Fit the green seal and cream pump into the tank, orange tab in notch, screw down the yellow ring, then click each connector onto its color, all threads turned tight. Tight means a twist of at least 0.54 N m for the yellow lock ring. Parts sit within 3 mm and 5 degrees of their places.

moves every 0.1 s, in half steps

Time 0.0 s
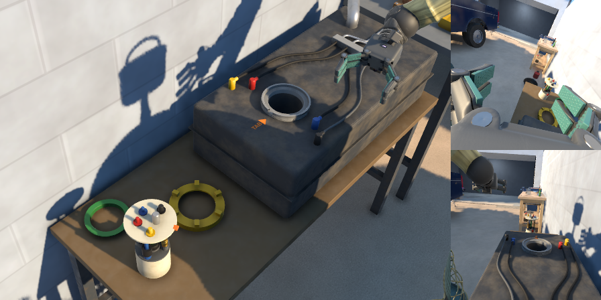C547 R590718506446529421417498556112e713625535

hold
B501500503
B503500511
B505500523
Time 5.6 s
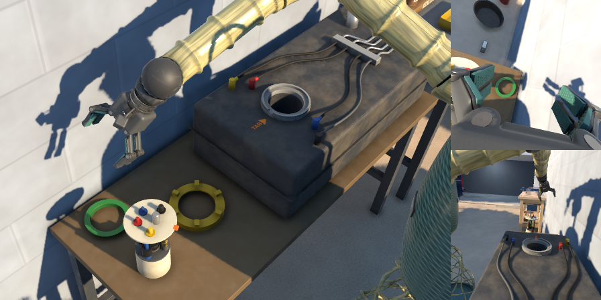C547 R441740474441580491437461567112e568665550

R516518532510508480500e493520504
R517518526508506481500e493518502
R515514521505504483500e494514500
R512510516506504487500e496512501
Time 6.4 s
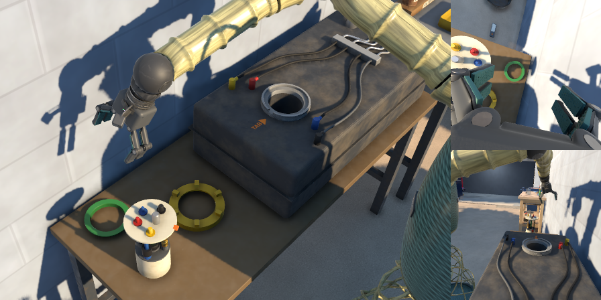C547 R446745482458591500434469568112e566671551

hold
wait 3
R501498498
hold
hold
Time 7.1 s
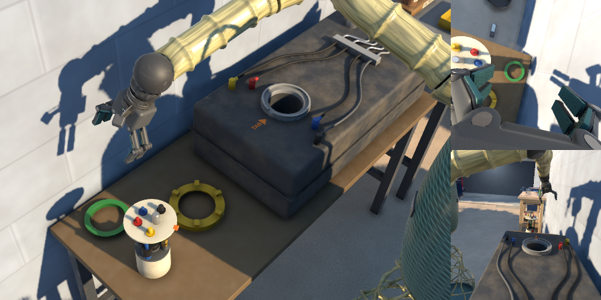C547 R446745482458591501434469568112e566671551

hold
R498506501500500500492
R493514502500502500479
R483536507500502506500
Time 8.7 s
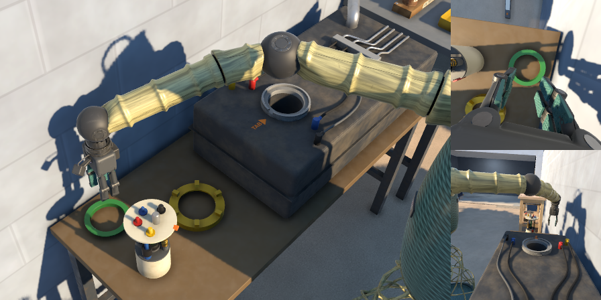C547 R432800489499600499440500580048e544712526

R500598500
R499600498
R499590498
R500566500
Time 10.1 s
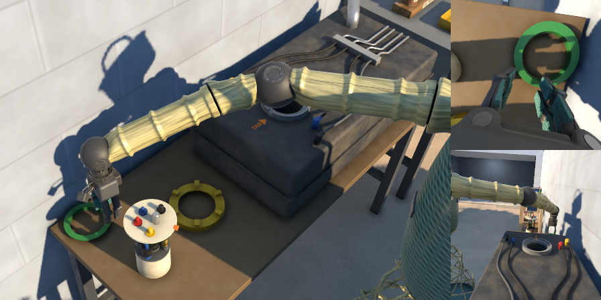C547 R431824489500600500440500580048e542729518

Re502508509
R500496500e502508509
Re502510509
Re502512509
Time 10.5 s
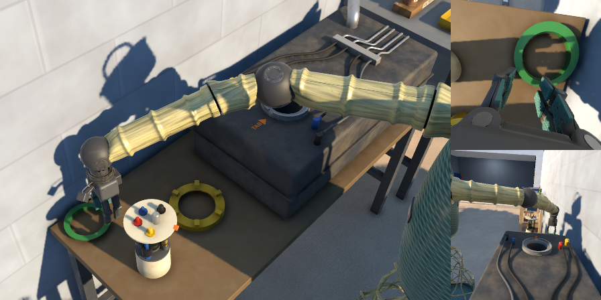C547 R431824489500600500440500580048e542731520

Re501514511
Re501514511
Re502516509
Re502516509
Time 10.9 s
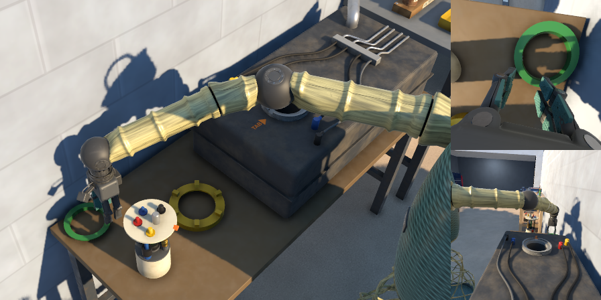C547 R431824489500600500440500580048e543735522

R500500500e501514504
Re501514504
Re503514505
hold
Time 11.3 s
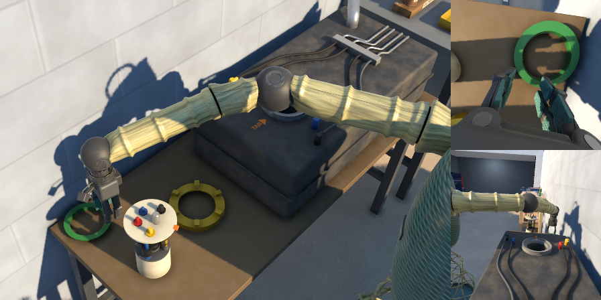C547 R432824489500600500440500580048e543738524

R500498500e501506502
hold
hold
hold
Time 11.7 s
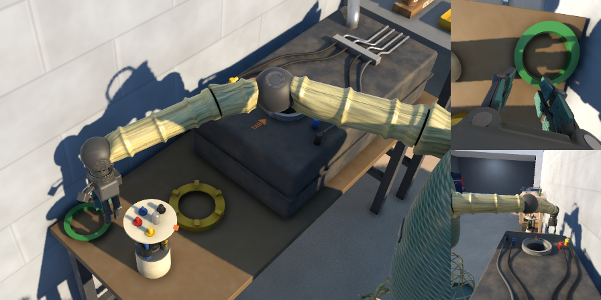C547 R431824489500600500440500580048e543739524

hold
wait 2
R496500499
R488500498
R469502493
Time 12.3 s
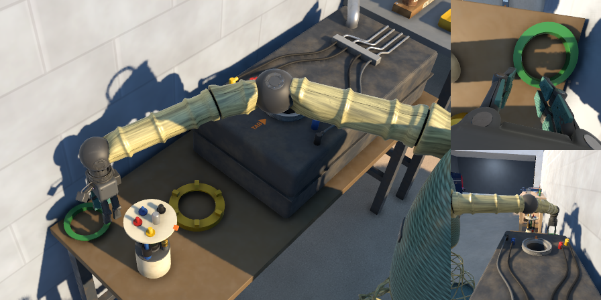C547 R431824489500600500440500580048e543739522

R451504489
R449504489
R455504491
R462502493
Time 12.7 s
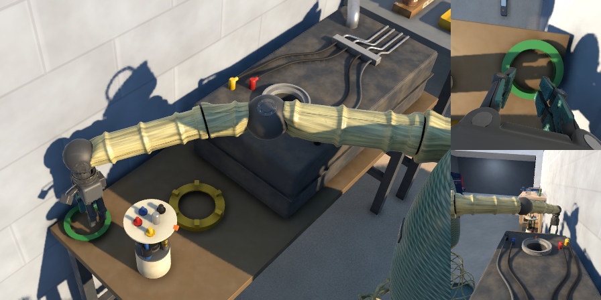C547 R420825487501600499440501580048e537747503

R475504494
R487502496
hold
hold
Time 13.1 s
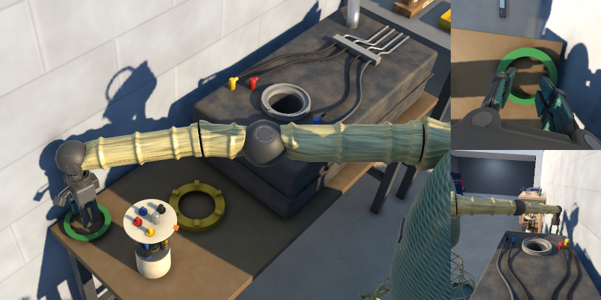C547 R417825486501600500440501580048e536752488

R498500499
hold
hold
R501498502
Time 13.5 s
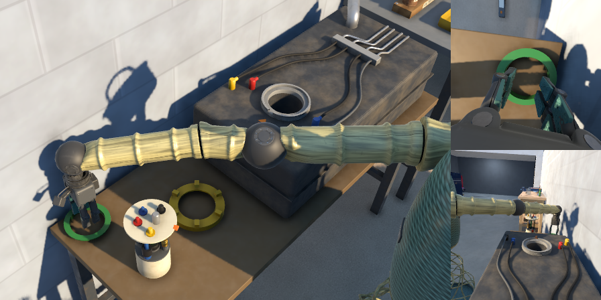C547 R417825486500600500440500580048e536752487

hold
hold
R500504500
R500514500e500516500
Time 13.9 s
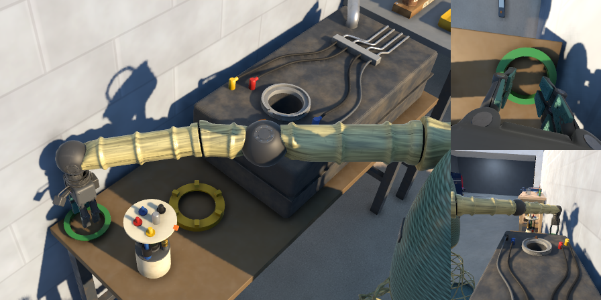C547 R417825487500600500440500580048e536752488

R500530500e500530506
R500540500e501538504
R500534500e500536500
R500520500e500522500
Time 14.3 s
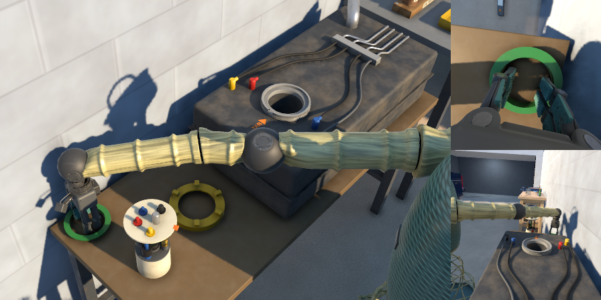C547 R417833487500600500440500580048e536760489

R500506500e502508501
hold
hold
hold
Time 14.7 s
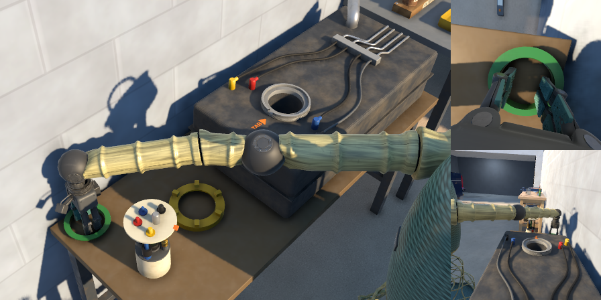C547 R417834487500600500440500580048e536761489

hold
R500502500500500500506
R501502502500500500521
hold
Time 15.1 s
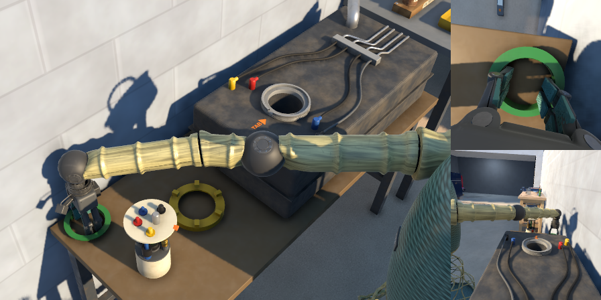C547 R417834487500600500440500580058e536761489

R499500502
hold
hold
R502494501
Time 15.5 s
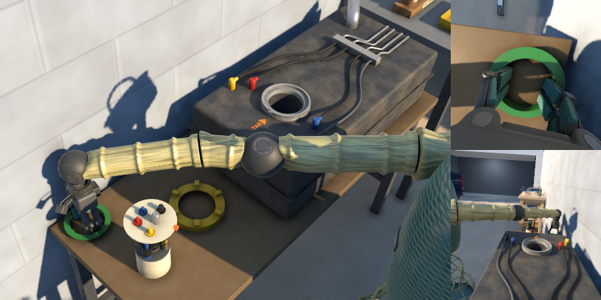C547 R417834487500600500440500580067e536761488

R502484501
R499468502
R501458498
R501464498
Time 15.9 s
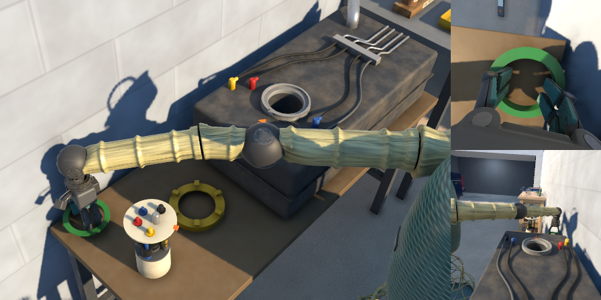C547 R417828487500600500440500580067e536756493

R501478502
R500492500
hold
hold
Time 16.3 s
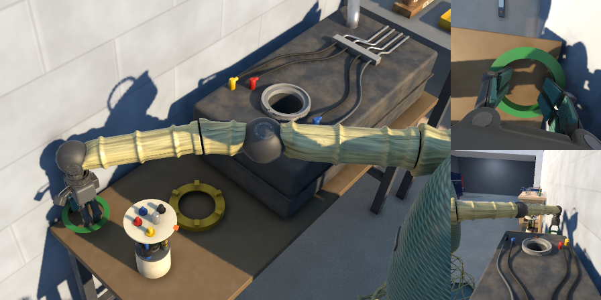C547 R417825487500600500440500580067e536755494

hold
R505496504
R509490505499502502500
R519482512498504506500
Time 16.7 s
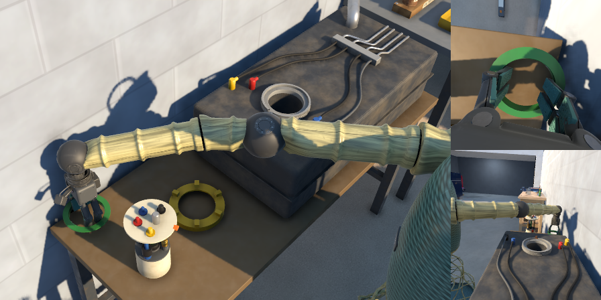C547 R418825487500600500440500580067e537753499

R528476517500506508500
R534472520499506510500
R537468517499508516500
R541466523499510523500
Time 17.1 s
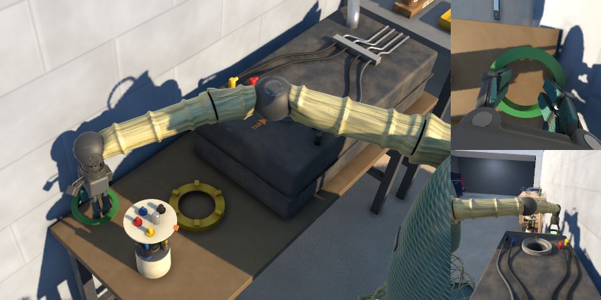C547 R424820491490600501445494583067e543741524

R544462526498510527500e555430610
R546462526498510529500e558434599
R552456528500514535500e573432603
R561452535500516542500
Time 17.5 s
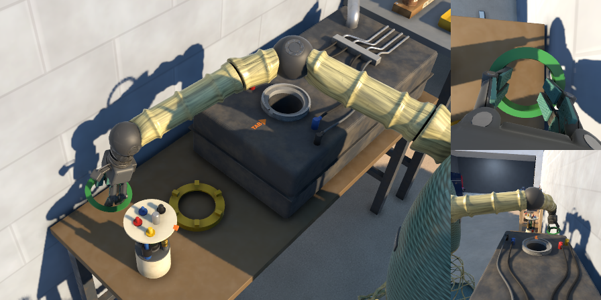C547 R433812496471596503453483587067e557726547

R570444540498516543500
R578440540495518538500
R584438542493522525500
R585440544491524510500
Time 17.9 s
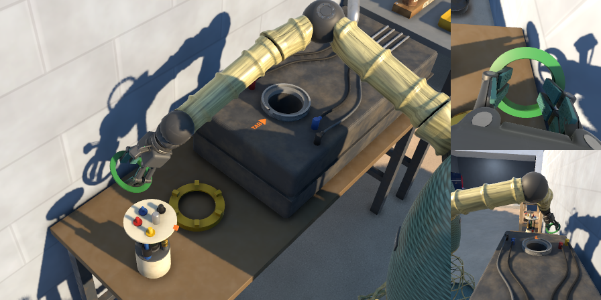C547 R451798506443582507475474593067e577712567

R586440547489524501500e580472560
R586438547488524498500
R589438550489526497500
R588440549489526497500
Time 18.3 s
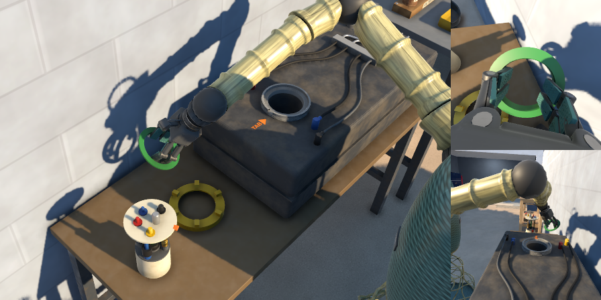C547 R468786515442581510490481598067e596705580

R588440549489528497500
R589442550489528497500
R591442550488528498500
R591442550490528499500
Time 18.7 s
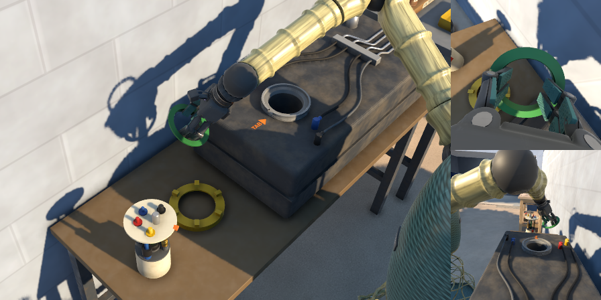C547 R490772527445582514513491599067e617701589

R592444548490528497500e592498534
R591446550490526497500
R591448552492526498500
R593450551494528498500
